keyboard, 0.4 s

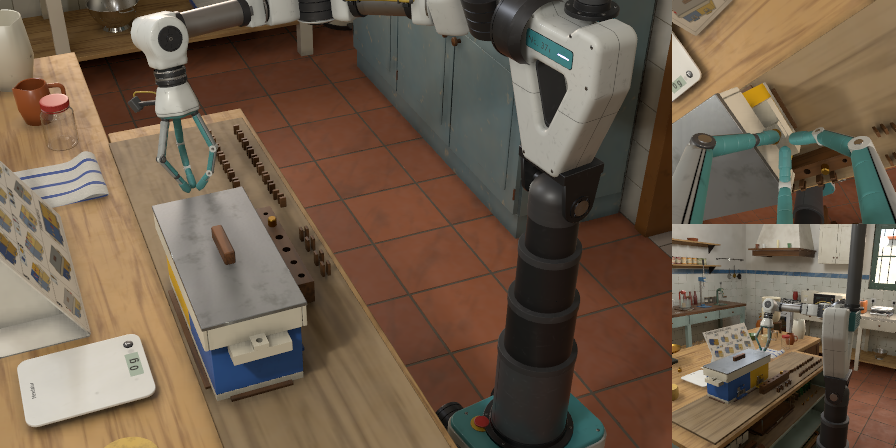R -296 1024 1598, 12 96 -24, 64 11 76, 12, tips 0 -13 197, 10 8 196, -10 7 198. Base. Camera 1212, -1 57 82, 100 2 0

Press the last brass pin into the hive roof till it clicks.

> d23 r34 w10 i5 q10 j4 z12 thumb 0 -5 2 index 6 1 2 middle -5 2 1
